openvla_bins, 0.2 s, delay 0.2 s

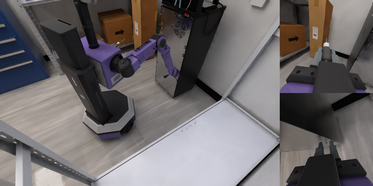R 368 -179 1352, 43 8 90, 49 82 -30, 23. L -267 -512 1443, 60 -62 51, 80 47 -37, 29. Base. Camera 1312, -3 -65 -76

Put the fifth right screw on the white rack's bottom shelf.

128 128 128 128 128 128 0 128 128 128 128 128 128 53 128 128 128
